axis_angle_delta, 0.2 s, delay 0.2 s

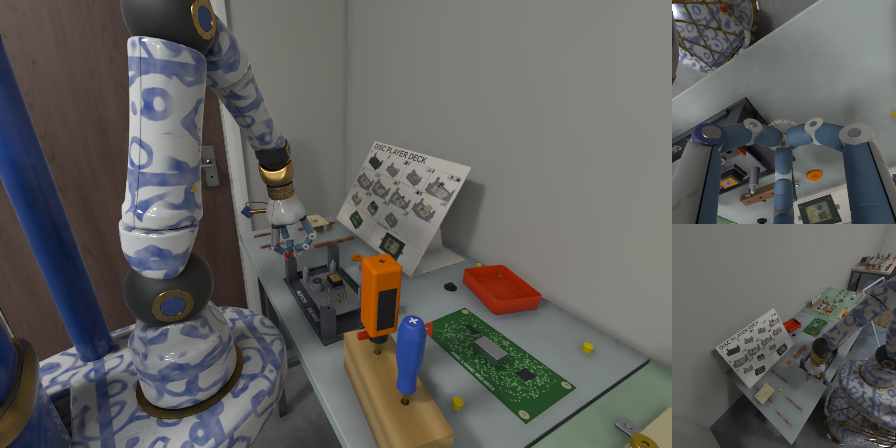R 355 176 57, 12 -1 -99, 94 33 11, 9, tips 0 -12 132, 10 5 132, -12 7 132. Base. Camera 15 -443 437, 56 73 -40, 79 -61 0

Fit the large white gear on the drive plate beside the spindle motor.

position: -0.6 -6.3 3.1; rotation: 0.00 0.04 1.00 21.0; gripper: 0.0; thumb: 0.0 0.3 -0.2; index: -0.6 -0.4 -0.5; middle: 0.7 -0.3 -0.4
base: 0.0 0.0 0.0
